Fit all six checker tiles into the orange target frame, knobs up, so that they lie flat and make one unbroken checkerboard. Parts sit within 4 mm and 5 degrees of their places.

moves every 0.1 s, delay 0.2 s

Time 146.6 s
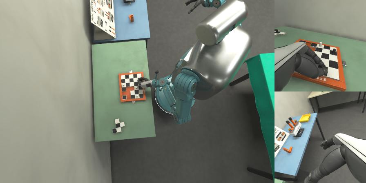C577 R590787478423559478500535594096t515488623i521606624m504606625e671784416 L500840354456567560581500559001t515465625i516442626m507456566e567787276

L500499500t500499500i500501500
Lt500501500i500499500
Lt500501500i500499500
Lt500502500i500498500
Lt500502500i500498500
Lt500505500i499495500m500500501
Lt500510499i499490499m500502503
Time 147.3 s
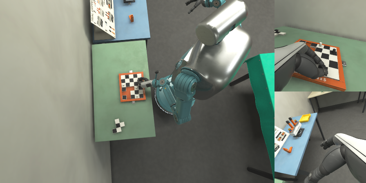C577 R590787478423559478500535594096t515488623i521606624m504606625e671784416 L500839354456567560581500559005t515467625i516440626m507456566e567787276

L500499500m500501504
L500497500m500501504
L500493500i500497500m500501503e497498496
L500486498m500500502
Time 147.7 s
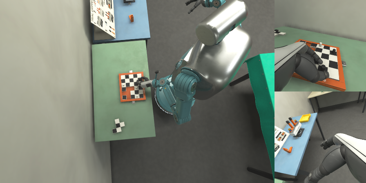C577 R590787478423559478500535594096t515488623i521606624m504606625e671784416 L500839354456567560581500559017t515476624i515430625m507457569e567787276

L498483495500497500500m500500502
L495487487500492500500
L492492480500487500500m500499502
L489497473500484500500
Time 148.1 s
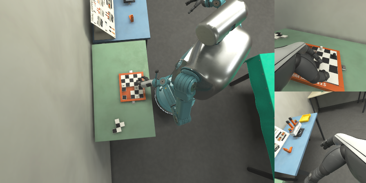C577 R590787478423559478500535594096t515488623i521606624m504606625e671784416 L499833352455567559579500561020t515478624i515429625m507457572e567786274

L487499469500481501500e507502505
L486500468500480501500
L486500468500480500500
L486501469500480500500
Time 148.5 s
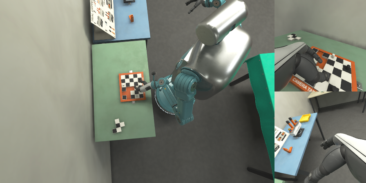C577 R590787478423559478500535594096t515488623i521606624m504606625e671784416 L494832340441566547562500578020t515478624i515428625m507457574e571786275

L486501469500480500500
L486500469500480500500e499506512
L486499469500480500500e496506511
L486500468499480500500e494507513
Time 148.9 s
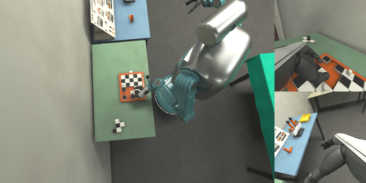C577 R590787478423559478500535594096t515488623i521606624m504606625e671784416 L488832326431566528537499593020t515478624i515428625m507457574e573788279

L486500469500480500500e493507514
L485500469500480500500
L485500469500480499500
L485500469500480499500
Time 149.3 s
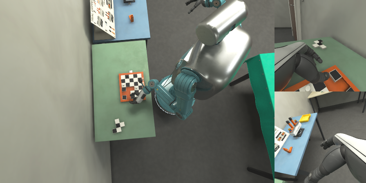C577 R590787478423559478500535594096t515488623i521606624m504606625e671784416 L481832312425566507509499600020t515478624i515428625m507457574e571790284

L485500469500480500500
L484500468499480500500e479506512
L484500468499480500500e475505510
L484499469500480500500
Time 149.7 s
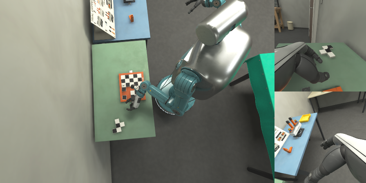C577 R590787478423559478500535594096t515488623i521606624m504606625e671784416 L475832298427567486480499598020t515478624i515428625m507457574e566793291

L484499469500481500500
L484500469500481500500
L484500468500480499500
L484500468500480499500
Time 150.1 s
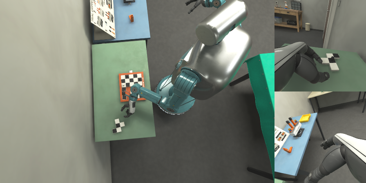C577 R590787478423559478500535594096t515488623i521606624m504606625e671784416 L468832283434566465453499588020t515478624i515428625m507457574e555795296

L484500470500481500500e466495515
L486502474500484500500e469494515
L490505481500488500500e474494513
L494509489500493500500e484497510
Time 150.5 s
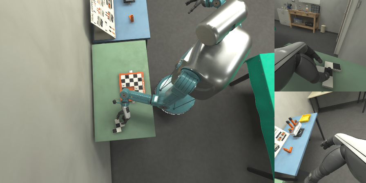C577 R590786478423559478500535594096t515488623i521606624m504606625e671784416 L462832270446567449430499572020t515478624i515428625m507457574e541794301

L498511496500497500500e492499508
L500509499
L500505500
hold
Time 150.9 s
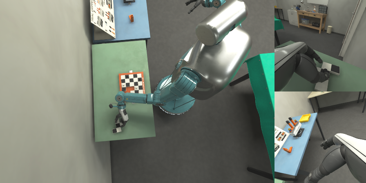C577 R590787478423559478500535594096t515488623i521606624m504606625e671784416 L460836265452567444424500565020t515478624i515428625m507457574e533793306

hold
hold
L499503499t500496500i500504500
L498505497
L497508496t500496500i500504500
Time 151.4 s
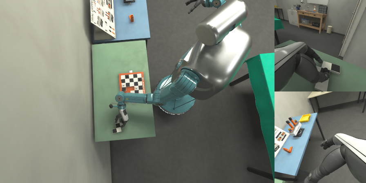C577 R590787478423559478500535594096t515488623i521606624m504606625e671784416 L459837265452567444424500565020t515478624i515428625m507457574e533792306

L497509495t500497500i500505500
L497507496t500497500
L498505498t500497500i500505500
Lt500497500i500505500m499500501
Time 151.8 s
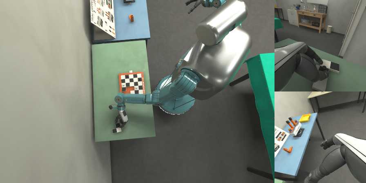C577 R590787478423559478500535594096t515488623i521606624m504606625e671784416 L458840264452567444424500565013t515473624i515434625m507457574e531792306

L500501500t500497500i501505500
Lt500497500i501505500
Lt500496500i501505500
Li500505500
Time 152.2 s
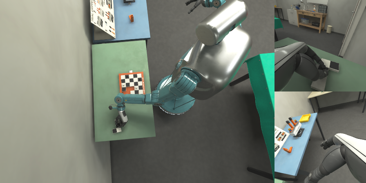C577 R590787478423559478500535594096t515488623i521606624m504606625e671784416 L458841263451567444424500565006t515469624i516440625m506457574e530791306

Lt500496500i500502500
L500500500t500498499i500504498m500500499
Lt500494498i501507497m500500497
Lt501490497i502510496
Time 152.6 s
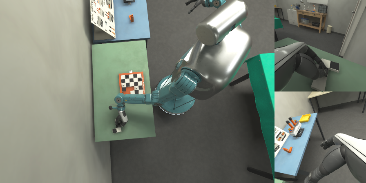C577 R590787478423559478500535594096t515488623i521606624m504606625e671784416 L458841263451567444424500565003t515467625i516442626m506457574e530791306

Lm500500497
L500499500t500491497i501508497m500500497
L500495500t501493498i501507498m500500497
L500489500t501494498i501506498m500500497
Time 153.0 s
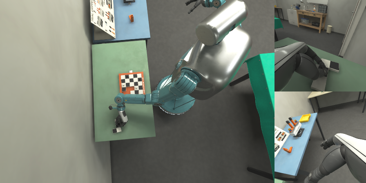C577 R590787478423559478500535594096t515488623i521606624m504606625e671784416 L458841263452567444424500565002t515467624i516444625m506456571e530791306

L500478501t501495499i501505499m500500497
L501469501500502500500t500495499m500500497e510503501
L502473503499506500500t500496499m500500497e516505499
L503483506499511500500i500505498
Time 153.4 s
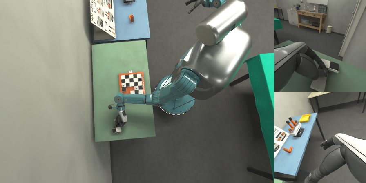C577 R590787478423559478500535594096t515488623i521606624m504606625e671784416 L458835264451567444424499565002t515467624i516443625m506456567e532792306

L504493509500516500500
L505497511500519500500i500504499m500500501
L506500512499519500500
L505500512499520501500
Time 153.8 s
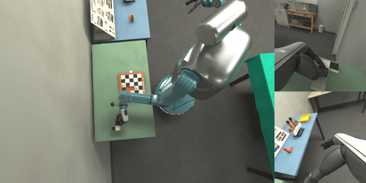C577 R590787478423559478500535594096t515488623i521606624m504606625e671784416 L459828267442567454438500578003t515468624i516444625m506456565e541794304

L504500511500520501500
L505501511500520500500
L505500511500520500500
L504500511500520500500
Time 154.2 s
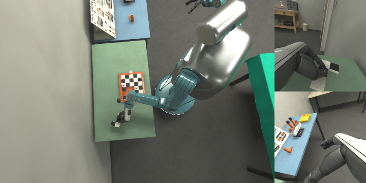C577 R590787478423559478500535594096t515488623i521606624m504606625e671784416 L461828272431567472462500593003t515467624i516443626m506456566e554795298

L504500511500520500500
L504500511500520501500
L504499511500520501500
L504499511500520500500
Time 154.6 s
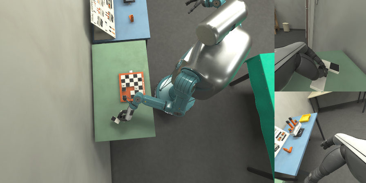C577 R590787478423559478500535594096t515488623i521606624m504606625e671784416 L462829278426567493491500600003t515467624i516443626m506456566e564793290

L503500511500520500500
L503500510501520500500e511483471
L503500510501520500500e508482470
L503500511500520500500e505481472
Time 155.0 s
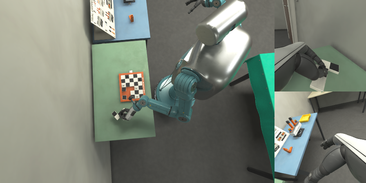C577 R590787478423559478500535594096t515488623i521606624m504606625e671784416 L464828284427566515520500598003t515467624i516443626m506456566e572788280

L503500511500520501500e503481474
L503499511500520501500
L503500511500520500500
L502500511500520500500
